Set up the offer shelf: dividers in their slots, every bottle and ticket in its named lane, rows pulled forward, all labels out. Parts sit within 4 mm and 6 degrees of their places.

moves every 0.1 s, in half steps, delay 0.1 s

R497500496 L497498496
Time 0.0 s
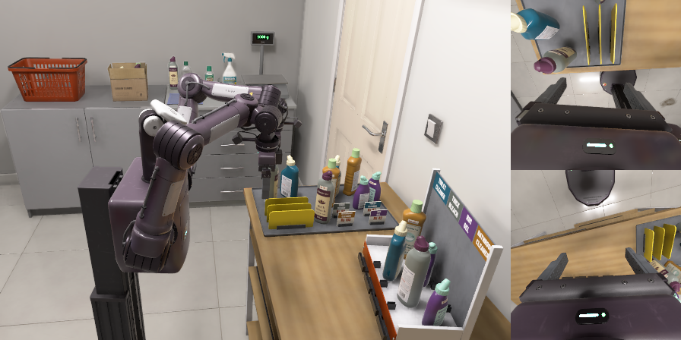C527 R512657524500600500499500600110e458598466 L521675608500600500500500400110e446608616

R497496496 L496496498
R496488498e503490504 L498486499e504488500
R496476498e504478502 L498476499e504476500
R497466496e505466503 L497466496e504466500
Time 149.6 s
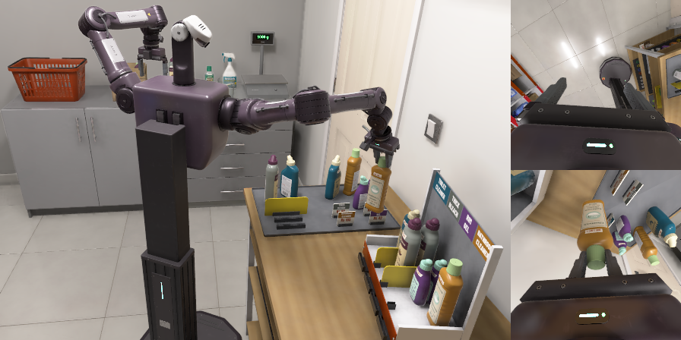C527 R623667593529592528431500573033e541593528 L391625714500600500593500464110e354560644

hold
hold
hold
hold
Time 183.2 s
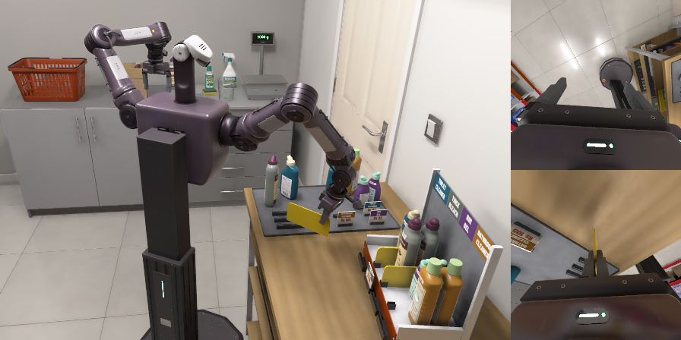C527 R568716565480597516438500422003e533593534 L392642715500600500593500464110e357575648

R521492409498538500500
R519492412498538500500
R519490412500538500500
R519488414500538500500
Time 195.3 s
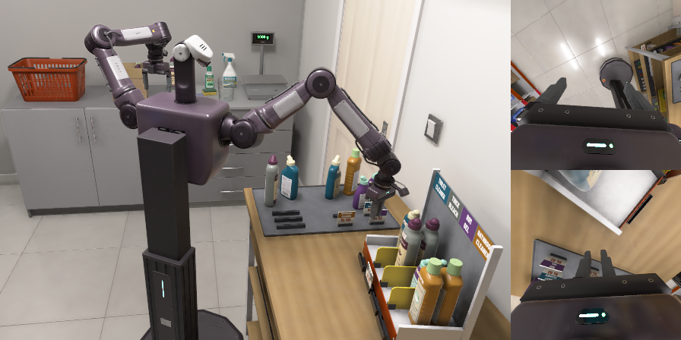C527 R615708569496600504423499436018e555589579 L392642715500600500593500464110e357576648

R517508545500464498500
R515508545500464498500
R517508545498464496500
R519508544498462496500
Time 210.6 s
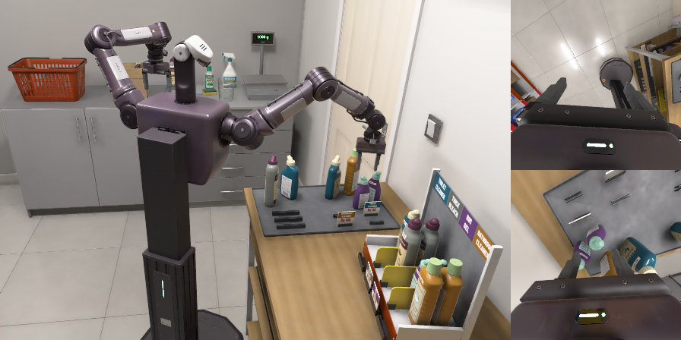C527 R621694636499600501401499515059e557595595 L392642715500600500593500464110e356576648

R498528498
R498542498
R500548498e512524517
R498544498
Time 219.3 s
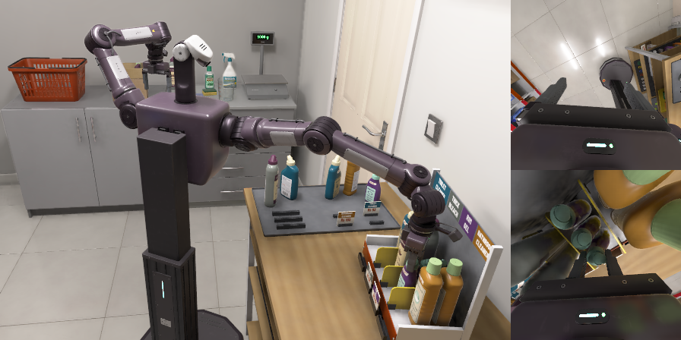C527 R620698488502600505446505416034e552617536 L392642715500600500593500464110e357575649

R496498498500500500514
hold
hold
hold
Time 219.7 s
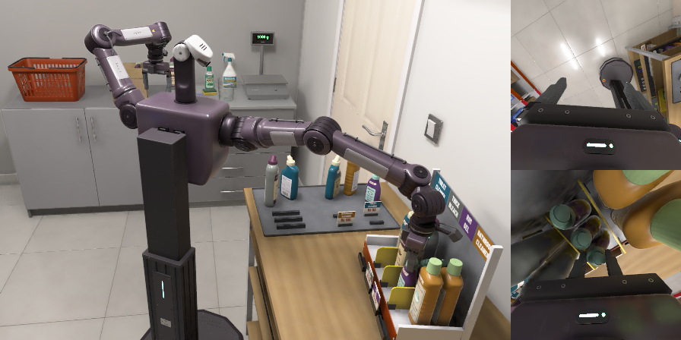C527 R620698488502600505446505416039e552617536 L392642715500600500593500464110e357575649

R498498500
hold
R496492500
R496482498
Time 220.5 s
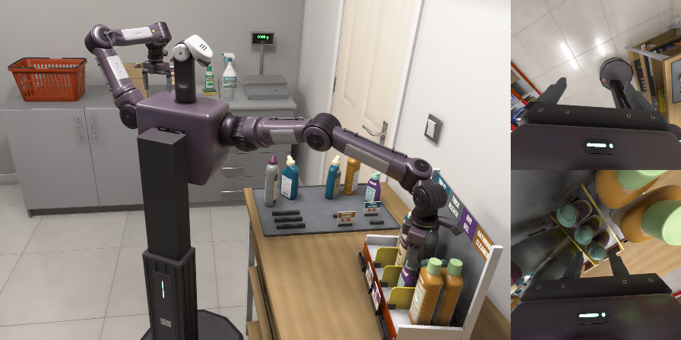C527 R620692488502600505446505416048e552614537 L392642715500600500593500464110e357575649

R479470508498496496500
R462490518495494494500
R449506533495490492500
R445514554495486492500
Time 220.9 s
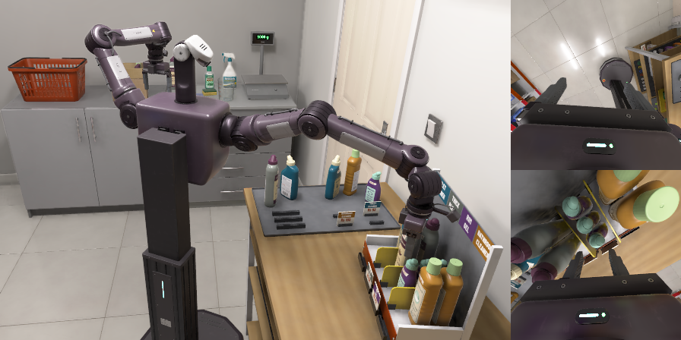C527 R616685490504600502448504414048e545604535 L392642715500600500593500464110e357575649

R455522573495482492500
R471530589495482494500
R486534598496482496500
R494534601498482496500
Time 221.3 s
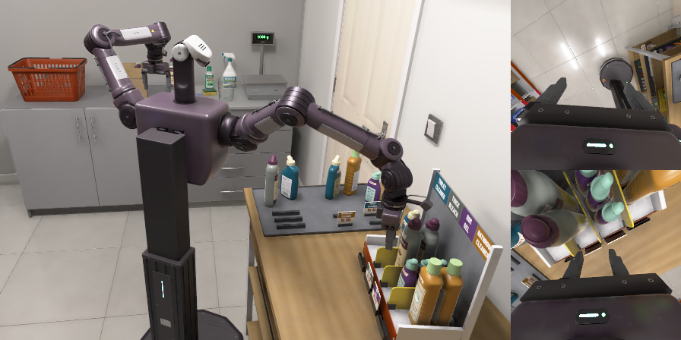C527 R606690506510599499459503409048e530594530 L392642715500600500593500464110e357575649

R494532601499484494500
R490528600497484494500
R488526598498482496500
R488526598500482496500e510510499
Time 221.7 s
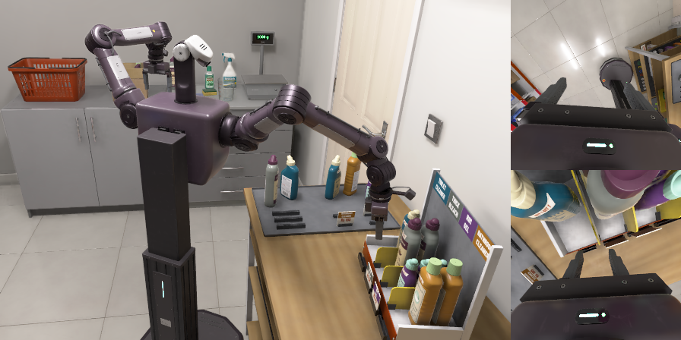C527 R606697528514599498472502404048e527593530 L392642715500600500593500464110e357575649

R488526600500484496500
R488526602499484494500
R489526602499482494500
R488526600500482496500
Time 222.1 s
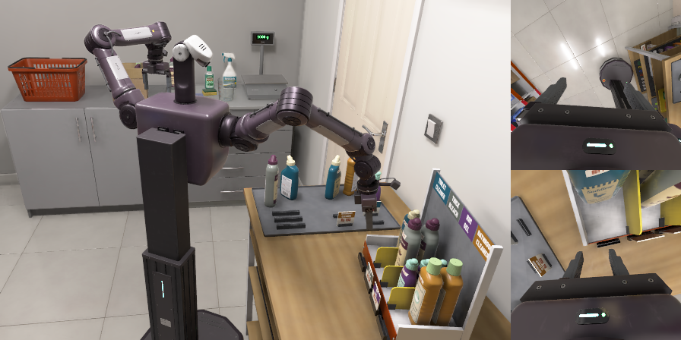C527 R604703550518598498485501401048e531594530 L392642715500600500593500464110e357575648

R486524600500482496500
R486524600499482494500
R487524602499482494500
R486526600500484496500
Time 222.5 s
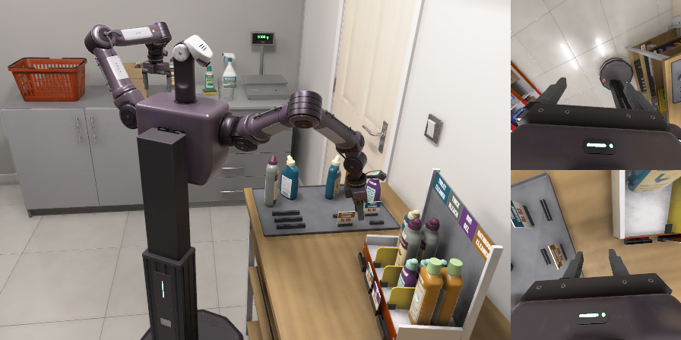C527 R602709570521598500497501400048e539598534 L392642715500600500593500464110e357575648

R488524594500484496500e553540525
R489520588500484496500
R491516569502488496500
R492510543502492498500
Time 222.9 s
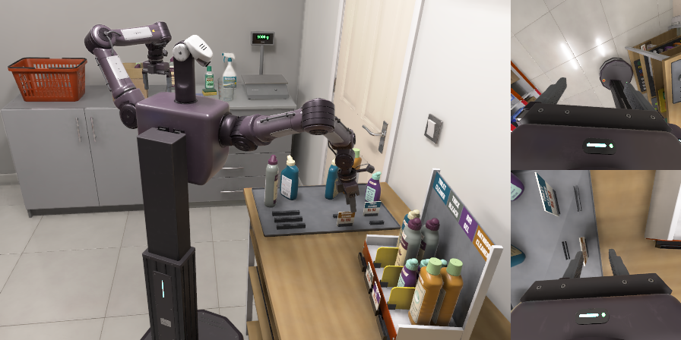C527 R599715594524597502511500401048e550605540 L392642715500600500593500464110e357575648

R494504521
R497500506
R498498498500500498500
R498498498
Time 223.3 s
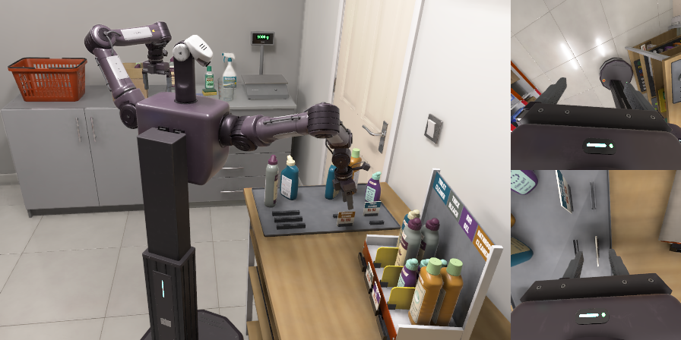C527 R598717601525597504515500401048e553609542 L392642715500600500593500464110e356575648

hold
R498498500500500500470
hold
hold
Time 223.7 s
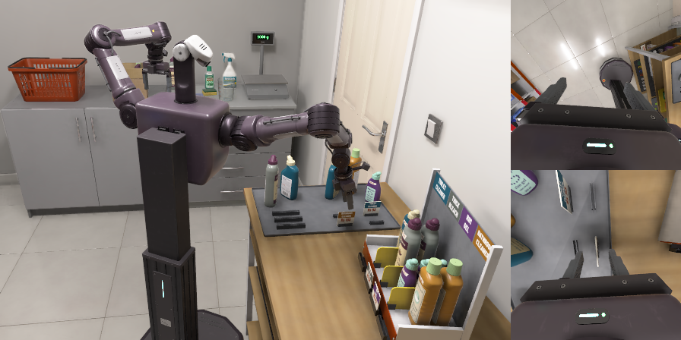C527 R599717601526597503515500401048e553609542 L392642715500600500593500464110e356575648

hold
hold
hold
hold
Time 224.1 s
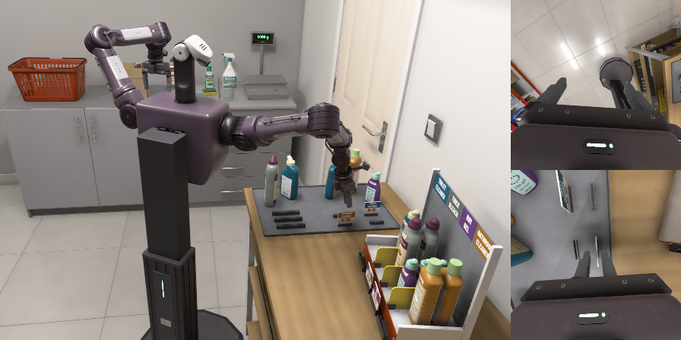C527 R599717601526597503515500401018e554609542 L392642715500600500593500464110e356575648

R498498498
R498504498
R498512498
R498526496
R498540496
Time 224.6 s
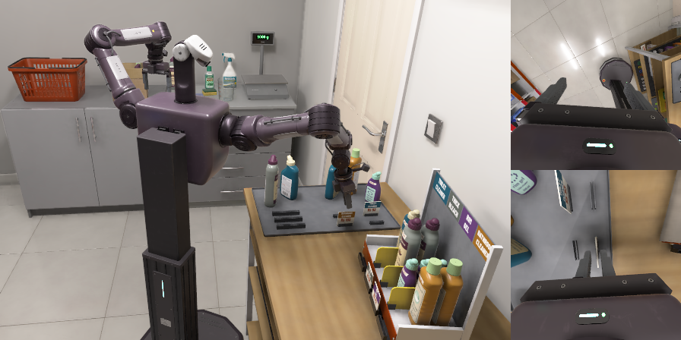C527 R599719601526597504515500401018e554609542 L392642715500600500593500464110e356575648

R500544498
R498542498
R498534498
R496524498
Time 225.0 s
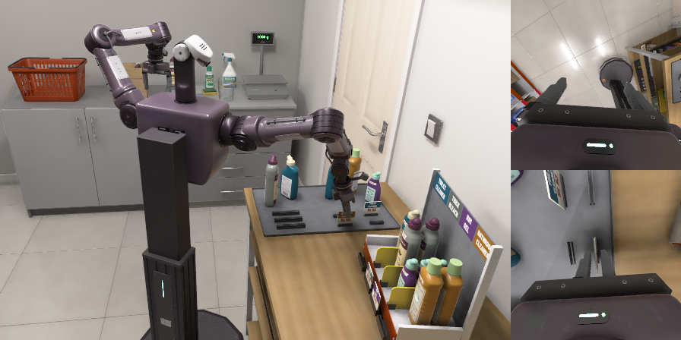C527 R599729601526597503515500401018e557613545 L392642715500600500593500464110e356575648

R496512498
R498504498
hold
hold
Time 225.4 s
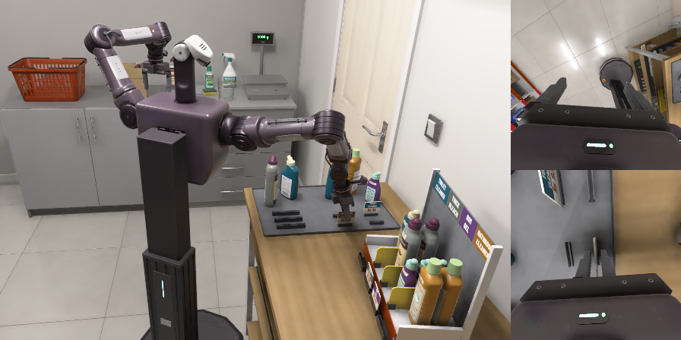C527 R599731601526597504515500401018e559615546 L392642715500600500593500464110e356575648

hold
hold
hold
R498496498
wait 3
R498498498500500500482
hold
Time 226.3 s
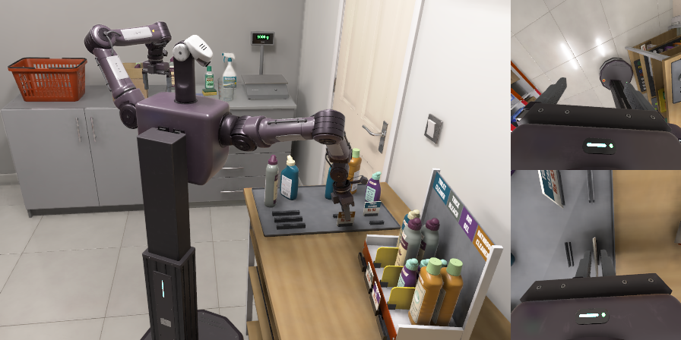C527 R599731601526597504515500401018e559615546 L392642715500600500593500464110e356575648

hold
hold
hold
hold
R496490500
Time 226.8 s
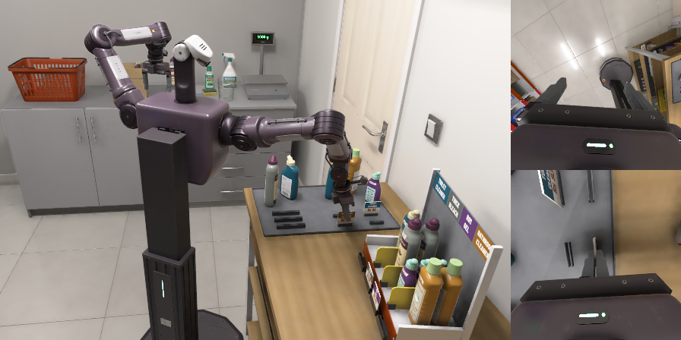C527 R599731601526597503515500401003e559615546 L392642715500600500593500464110e356575648

R496478500
R498466498
R497456494
R494460483500506500500
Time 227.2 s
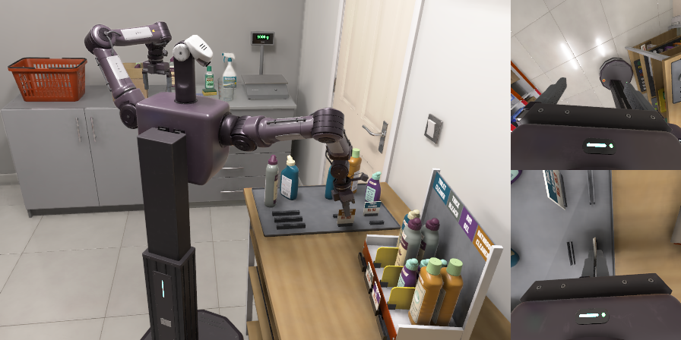C527 R599727601526597503515500401003e557613545 L392642715500600500593500464110e356575648

R492474467500512500500
R490486447500520500500
R488490425500528500500
R486490409502532500500e459470470
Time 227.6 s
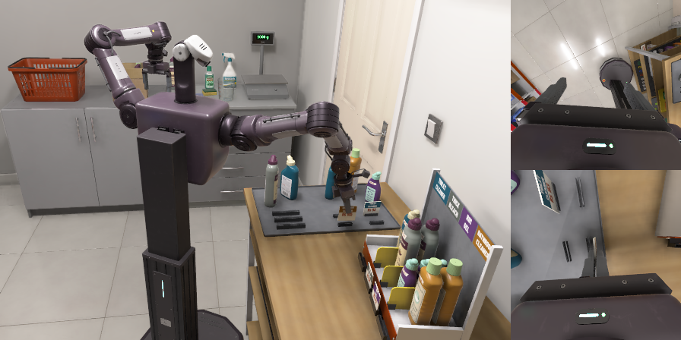C527 R598721594526597501506499400003e552607542 L392642715500600500593500464110e356575648

R484488401502536500500e454472469
R481488399500536500500e455472475
R481488399498536500500
R481488399498536500500
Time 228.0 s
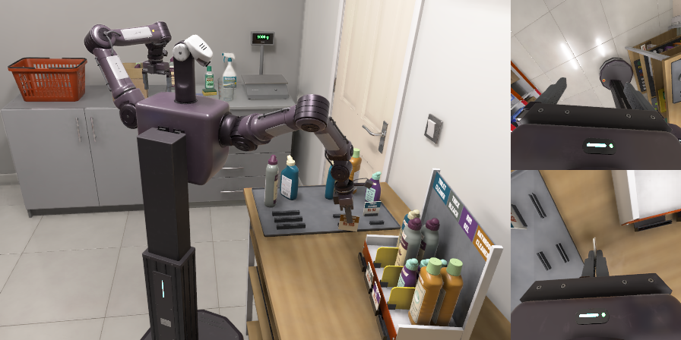C527 R595719573525597495479500402003e542600535 L392642715500600500593500464110e356575648

R481490399500538500500
R483492399500538500500
R483494397500536500500
R483496397500536500500e466496481
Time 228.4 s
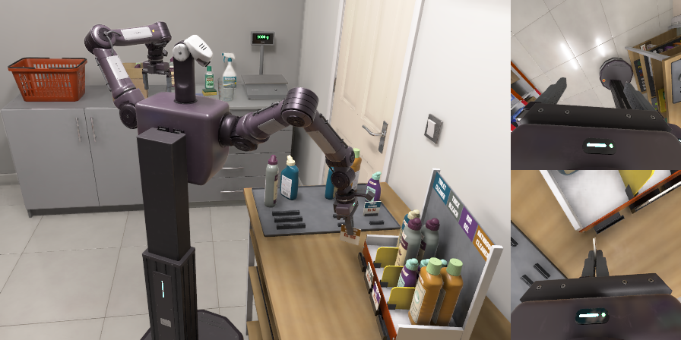C527 R591717551523597488452500412003e533595531 L392642715500600500593500464110e357575648

R483496395500538500500e470500481
R485498397500536500500e478502484
R489498397500536500500e485504488
R493500396500536500500e498500500
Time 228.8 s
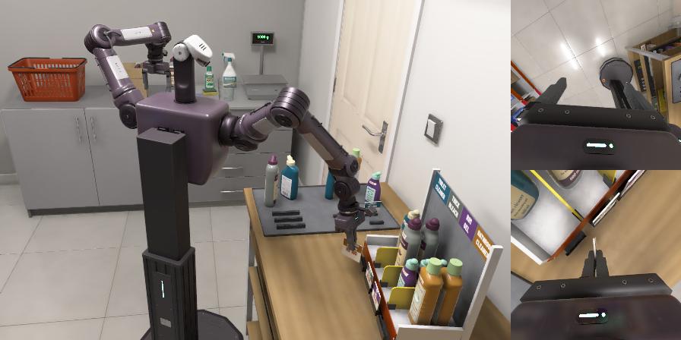C527 R588717528518597482430500429003e526594527 L392641715500600500593500464110e357575649

R495500396498538500500e518490518
R497498396498538500500e526494519
R501498395500536500500e518512502
R503500395500536498500
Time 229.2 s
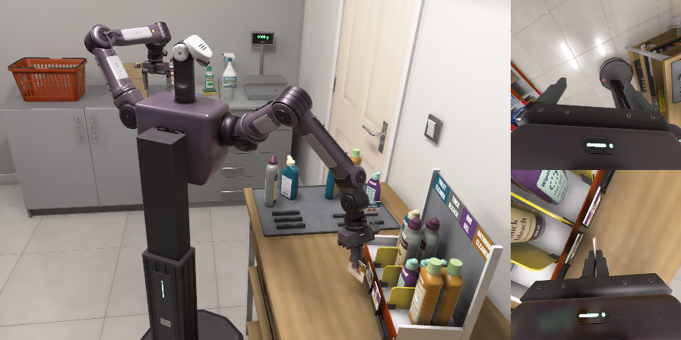C527 R587717505512597477412500452003e528594529 L392642715500600500593500464110e357575649

R505502395500536498500
R513504398500536500500
R524508403500536500500
R533510414498534500500
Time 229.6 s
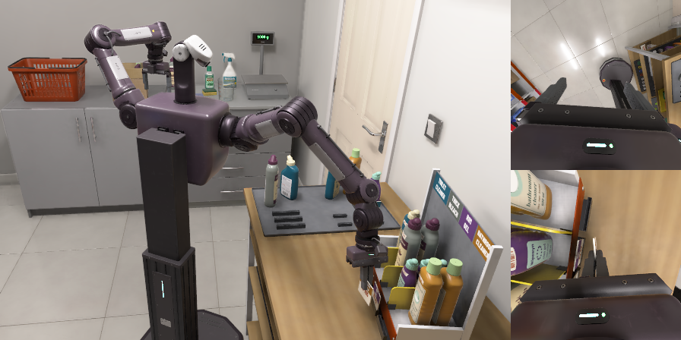C527 R590718482506597475402500478003e533602526 L392641715500600500593500464110e357575649

R535510428498528500500e542570498
R529508449498520500500
R519502468498514500500
R508498483
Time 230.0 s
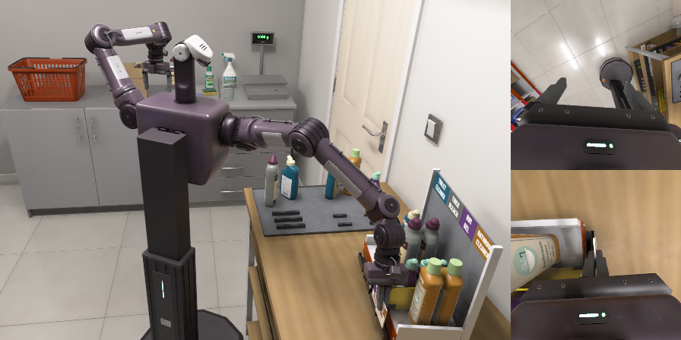C527 R597721466500597475400499499003e542616526 L392641715500600500593500464110e357575649

R501498492500502498500
R498498498
hold
hold
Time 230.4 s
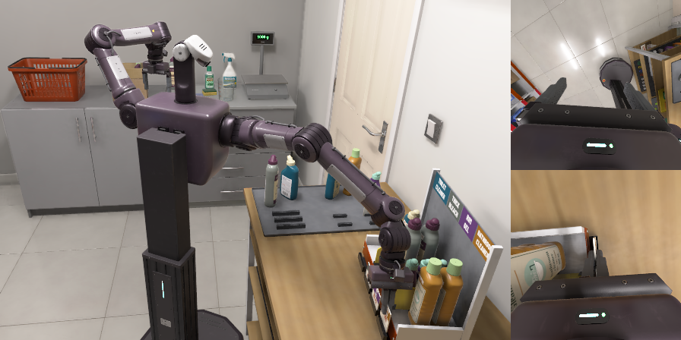C527 R599720464499597474400500503003e544619526 L392642715500600500593500464110e357575649

R498502500
R498506500
R498508500
R496510500
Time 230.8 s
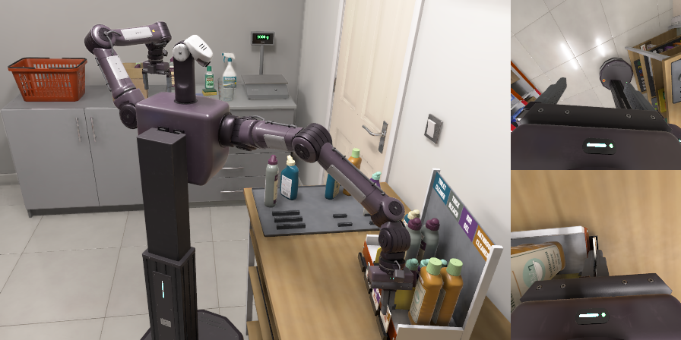C527 R599721464499597474400500503003e544620526 L392642715500600500593500464110e357575649

R496510500
R498510500
R498508498
R498510498
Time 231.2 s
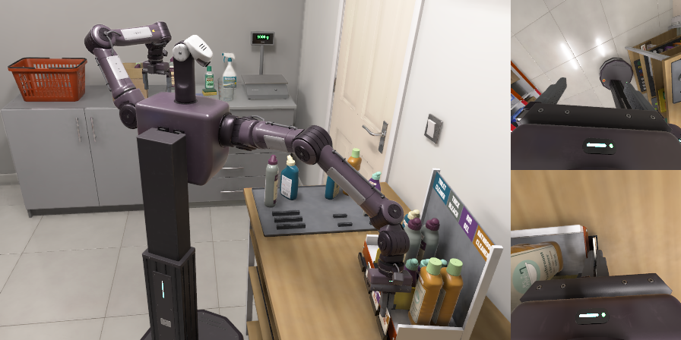C527 R598724464499597474400500503003e544621526 L392642715500600500593500464110e357575649

R498510500
R498510500
R496510500
R496510500
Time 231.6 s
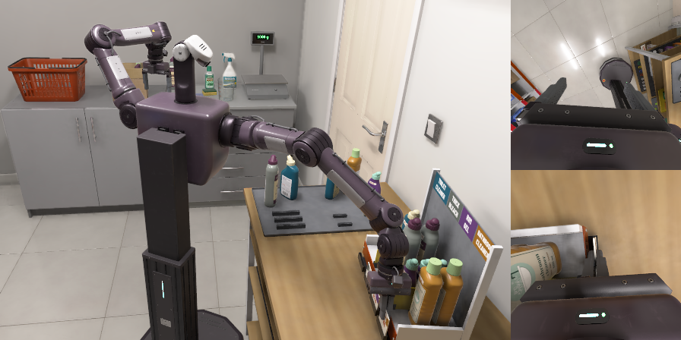C527 R599726464499597474400500503003e545623526 L392642715500600500593500464110e357575649

R496508500
R496508498
R496506498
hold
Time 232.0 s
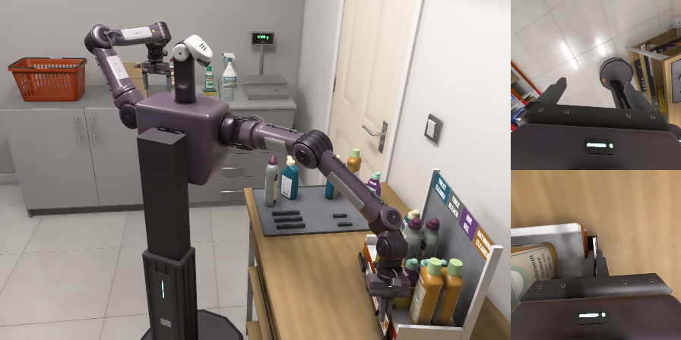C527 R598728464500597474400500503003e545624526 L392642715500600500593500464110e357575649

hold
hold
hold
R498500498500500500500
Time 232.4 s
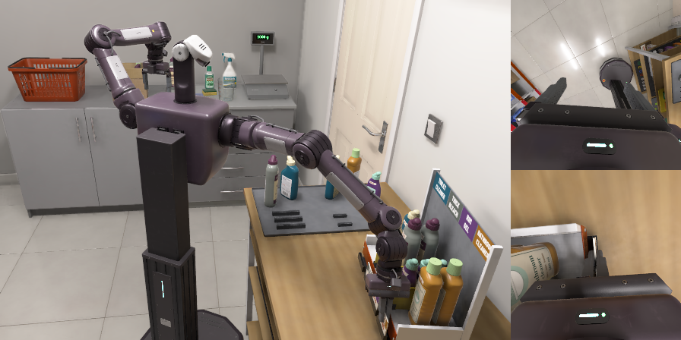C527 R598728464500597474400500503003e545625526 L392642715500600500593500464110e357575649

hold
hold
hold
R498498498
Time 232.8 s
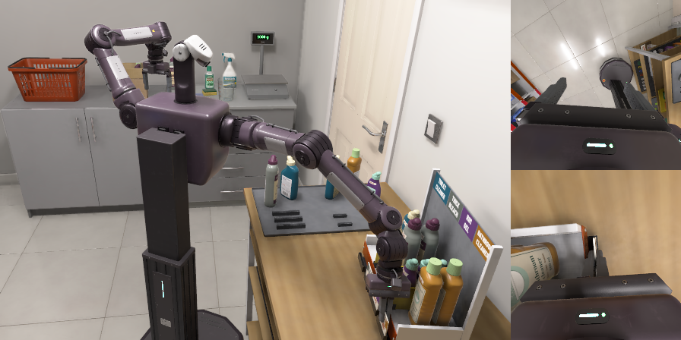C527 R598728464500597474400500503003e545625526 L392642715500600500593500464110e357575649

hold
hold
hold
R496498500500500500510
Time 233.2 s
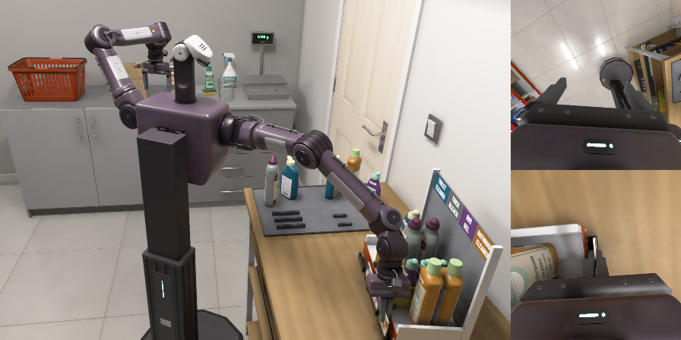C527 R599728464499597474400500503003e545625526 L392642715500600500593500464110e357575649

hold
hold
hold
R498498498
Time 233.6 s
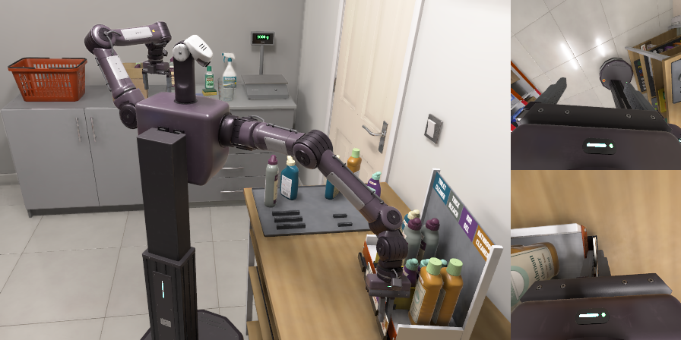C527 R598728464499597474400500503013e545624526 L392642715500600500593500464110e357575649

R498490498
R496480500
R496462500
R496448500
